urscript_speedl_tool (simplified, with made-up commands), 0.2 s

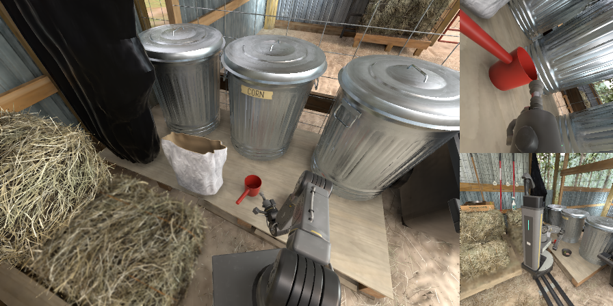R 168 918 533, -31 4 95, 22 -97 12, 40. Base. Head -6 48. Camera 1037, 0 74 67, 100 0 0

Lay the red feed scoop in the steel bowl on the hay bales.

speedl(in_tool([-0.007, -0.128, 0.040, -0.18, 0.10, 0.30]), a=5)
rq_move(0)
set_base([0.000, 0.000, 0.00])
set_head([0.00, 0.00])
